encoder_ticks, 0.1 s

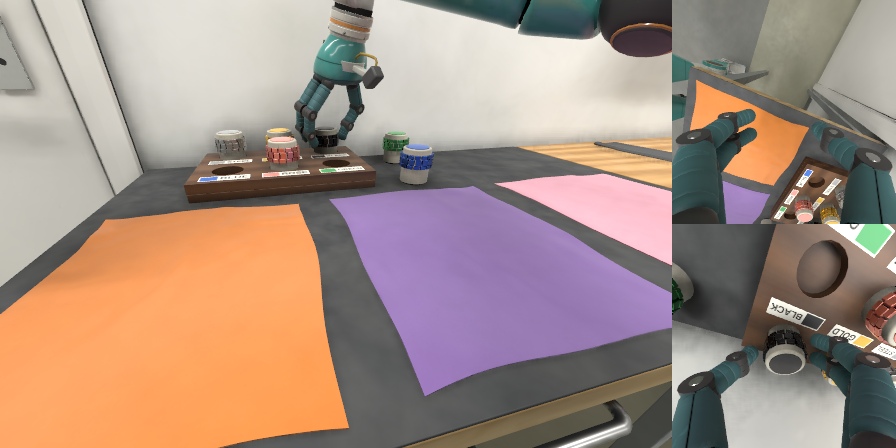R joints 90 43 -42 75 -116 88 107, 670 -131 858, 27 16 -95, -44 90 2, 57, tips 0 -37 145, 12 37 146, -12 37 147. L joints 103 77 -61 121 -79 95 88, 431 208 931, 0 0 -100, 94 33 0, 61, tips 0 40 145, 12 -39 147, -12 -38 147. Torso joints 392. Base. Head -14 29. Camera 185 -23 944, 85 -22 -48, -25 -97 0
3069,2532,1575,2900,724,3051,3262,57,0,-37,145,12,37,146,-12,37,147,3219,2929,1355,3427,1152,3124,3054,61,0,40,145,12,-39,147,-12,-38,147,392,0,0,2048,1885,2373

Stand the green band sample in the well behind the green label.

3088,2537,1580,2901,735,3071,3264,58,0,-37,145,12,36,146,-12,37,147,3219,2929,1355,3427,1152,3124,3054,62,0,41,145,12,-39,147,-12,-39,147,392,0,0,2048,1883,2373
